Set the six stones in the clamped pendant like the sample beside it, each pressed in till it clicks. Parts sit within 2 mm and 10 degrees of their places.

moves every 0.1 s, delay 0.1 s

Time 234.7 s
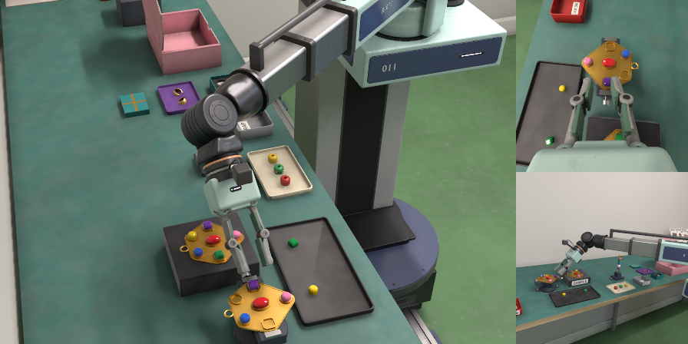C538 R500692443531567433409500458027e498653503

R516508533503494502500
R516510532502494502500
R516512532502494501500
R516512532503494501500
R516514531503494501500
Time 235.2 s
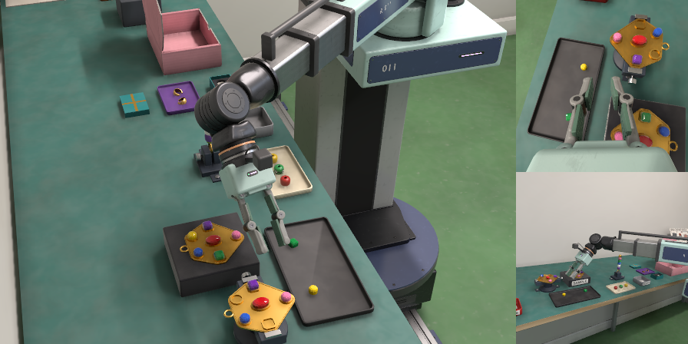C538 R507695457536570438413500450027e503655514

R516516530503494502500
R516518529503494502500
R515518528503495501500
R513517523502495501500
R510515516502496501500
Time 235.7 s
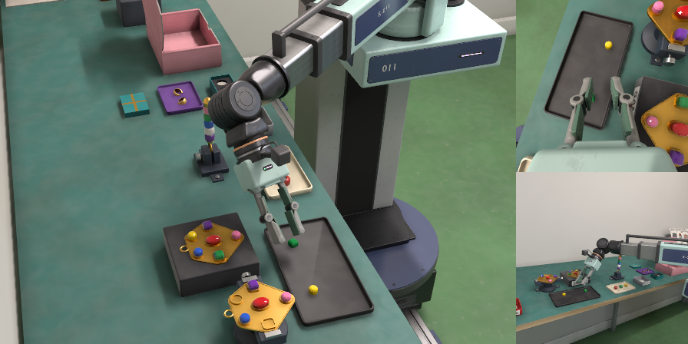C538 R514702470539573444418500443027e507659522

R506511509
hold
hold
hold
R500500500497502498500
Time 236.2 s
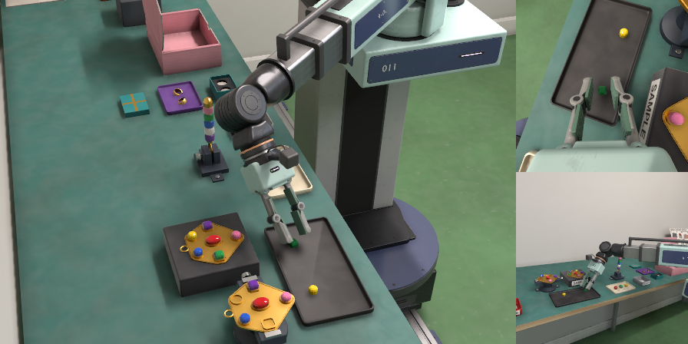C538 R516706473540574446419500441027e508661523

R500501500494504496500
R499501501491506494500
R499502501491506494500
R499506501493505496500
R500509500
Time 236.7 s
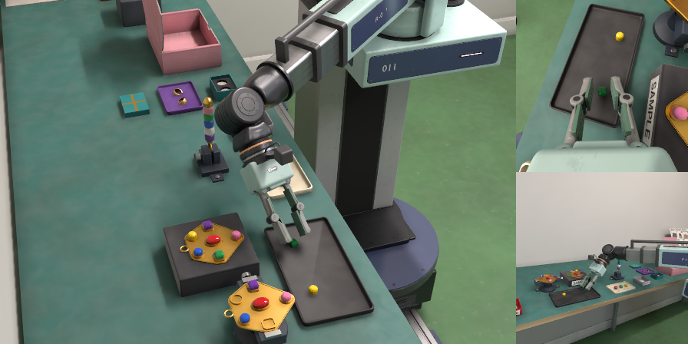C538 R516707473541566436416500446027e508666529

hold
R500505500
hold
hold
R500500500500500500473
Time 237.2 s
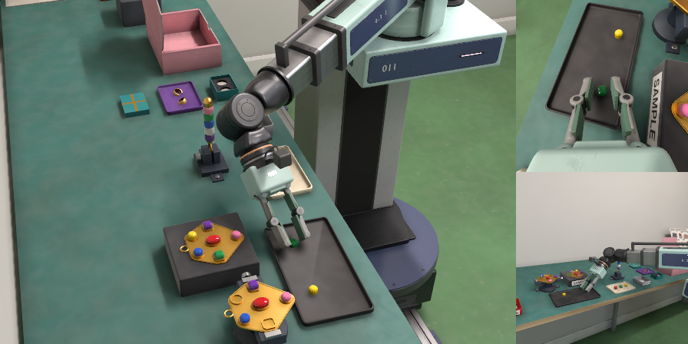C538 R516709473540565435415500447027e509668529

hold
hold
hold
hold
hold
R500498498
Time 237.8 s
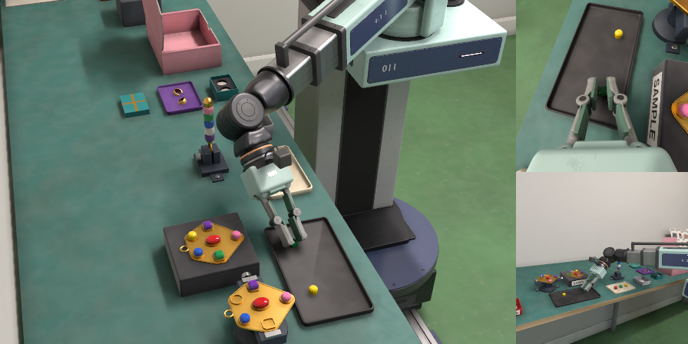C538 R516709473540565435415500447014e509668529

R499490492500501500500
R497481482500503500500
R494473468500506500500
R491470455500508500500
R489470447500509500500
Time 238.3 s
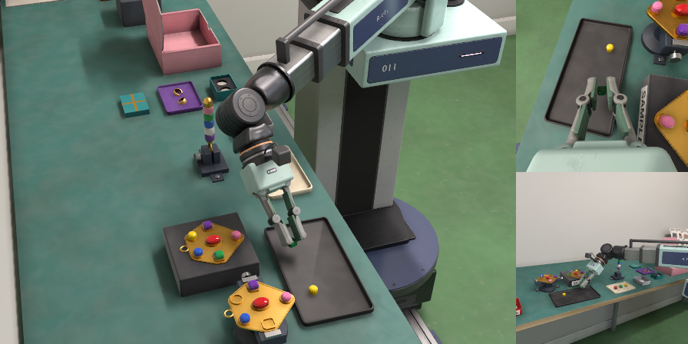C538 R514701464536565433412500452014e508661522

R488472443500509500500
R488475441500510500500
R488477439499510500500
R488481439499510500500
R488484438499509500500
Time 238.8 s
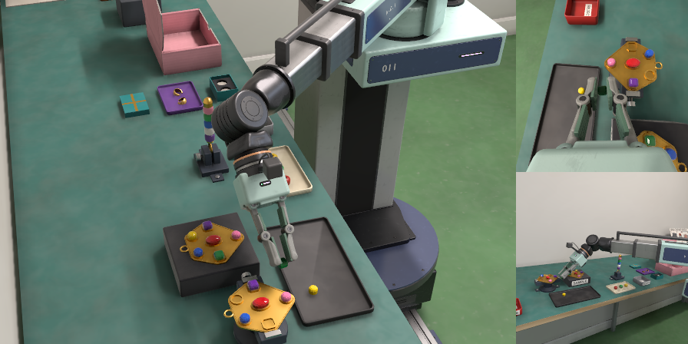C538 R509690439527565429407500464014e507653501

R487493438500509500500
R488503441500509500500
R491510457500507500500
R496513476500505500500
R498510492
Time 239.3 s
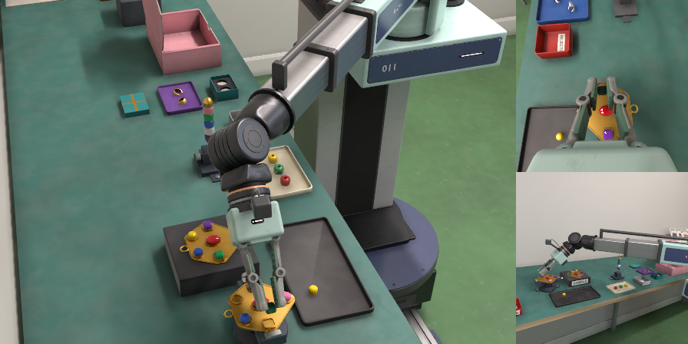C538 R505691418519565426403500475014e506653482

hold
hold
R500500500
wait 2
R500503500499500500500
R500506500499499500500
R500508500
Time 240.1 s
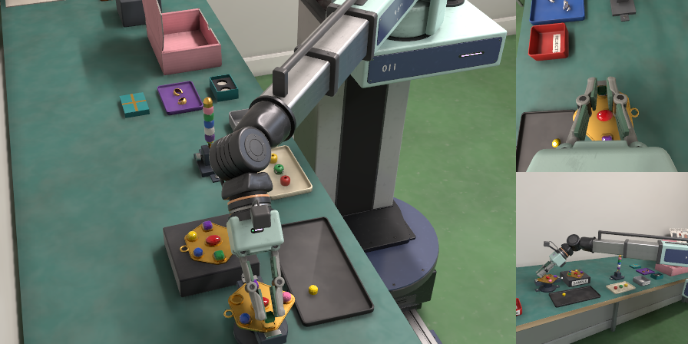C538 R505693418518565426403500476014e506655482

R500509500
R500510500
R500511500
R500512500
R500514500
